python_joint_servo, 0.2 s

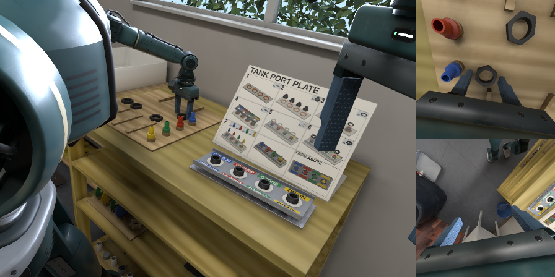R joints -17 132 36 106 -49 89 -144, 383 -290 1226, 0 0 -100, 0 100 0, 110. L joints 49 83 -67 76 89 -71 25, 377 595 889, 0 1 -100, -54 84 0, 58. Torso joints 450. Base. Camera 198 -449 1341, 24 85 -46, 97 -20 13
right.servo_j([-0.305, 2.298, 0.620, 1.856, -0.855, 1.555, -2.521])
right.gripper.move(0.110)
left.servo_j([0.848, 1.445, -1.169, 1.324, 1.559, -1.240, 0.432])
left.gripper.move(0.058)
torso.move(0.450)
base.move(0.000, 0.000, 0.000)

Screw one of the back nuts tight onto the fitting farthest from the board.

left.servo_j([0.838, 1.439, -1.174, 1.319, 1.559, -1.225, 0.433])
